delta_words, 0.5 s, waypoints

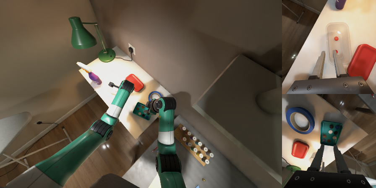R 32 616 137, -32 94 13, -36 1 -93, 31. L -155 661 251, -34 92 17, 27 -8 96, 26. Base. Camera 737, 0 93 36, 100 0 0

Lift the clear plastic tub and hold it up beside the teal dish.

R right 0 L down 28 near 1 tipaway 0 B500500500
